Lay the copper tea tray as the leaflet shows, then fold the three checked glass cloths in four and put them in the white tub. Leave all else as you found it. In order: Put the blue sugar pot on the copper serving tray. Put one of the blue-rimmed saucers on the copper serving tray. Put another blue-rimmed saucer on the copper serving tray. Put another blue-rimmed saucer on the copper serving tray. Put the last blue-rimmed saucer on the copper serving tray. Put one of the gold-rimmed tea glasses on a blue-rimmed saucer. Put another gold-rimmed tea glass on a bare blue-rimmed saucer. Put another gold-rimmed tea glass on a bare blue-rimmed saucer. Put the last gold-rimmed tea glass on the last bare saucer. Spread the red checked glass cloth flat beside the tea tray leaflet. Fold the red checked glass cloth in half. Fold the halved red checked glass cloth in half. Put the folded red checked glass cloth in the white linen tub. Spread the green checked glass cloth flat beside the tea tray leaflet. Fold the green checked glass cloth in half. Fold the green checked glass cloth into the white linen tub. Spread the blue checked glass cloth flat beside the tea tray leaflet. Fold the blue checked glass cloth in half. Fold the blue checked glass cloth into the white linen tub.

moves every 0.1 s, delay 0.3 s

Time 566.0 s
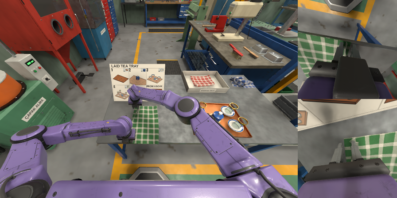C550 R472666365490598517599510499027e538584304 L468667300501600500400501500026e388602280 E500550

R486486496501500508500 L483487500
R491483496501500506500 L487484501
R495483496 L490485501
R498489497 L494489501
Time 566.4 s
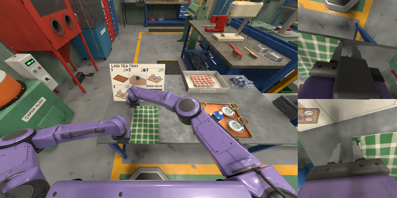C550 R466665364481596518598520499033e539585304 L462666300501600500400501500033e383599275 E500550

R499493498500500501500 L497494500
hold
hold
R500500500
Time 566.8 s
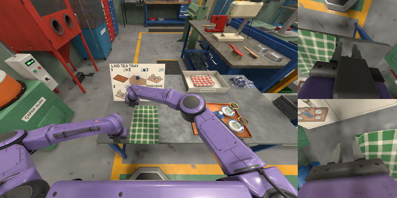C550 R464660363477595519597524499033e542582305 L459661300501600500400501500033e380596273 E500550

hold
R500500500 L500499500
R500496500e499493500 L500495500e501496500
R500487500e499485500 L500487500e501488500
R500477500e500476500 L500477500e500479500
R500469499e501471501 L500470499e500472500
